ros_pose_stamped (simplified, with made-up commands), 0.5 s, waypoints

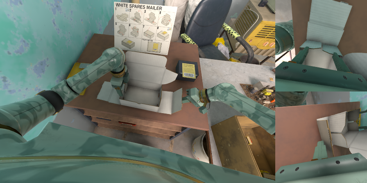R 439 -140 37, -1 69 -73, 0 73 69, 0. L 428 173 82, -1 -8 -100, 100 1 -1, 80. Base. Head 13 59. Camera 112 15 613, 50 12 -86, 23 -97 0
right_pose: {position: {x: 0.4387, y: -0.1405, z: 0.0367}, orientation: {x: -0.001, y: -0.929, z: -0.369, w: 0.004}}
right_gripper: {position: 0.0000}
left_pose: {position: {x: 0.4281, y: 0.1726, z: 0.0822}, orientation: {x: 0.704, y: 0.709, z: -0.031, w: 0.022}}
left_gripper: {position: 0.0802}
base: {forward: 0.0000, left: 0.0000, turn_left: 0.000}
head: {pan: 0.235, tilt: 1.032}

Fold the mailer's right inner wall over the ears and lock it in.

right_pose: {position: {x: 0.4391, y: -0.1078, z: 0.0767}, orientation: {x: -0.001, y: -0.924, z: -0.383, w: 0.005}}
right_gripper: {position: 0.0004}
left_pose: {position: {x: 0.4266, y: 0.1724, z: 0.0721}, orientation: {x: 0.705, y: 0.708, z: -0.035, w: 0.019}}
left_gripper: {position: 0.0803}
base: {forward: 0.0000, left: -0.0001, turn_left: 0.000}
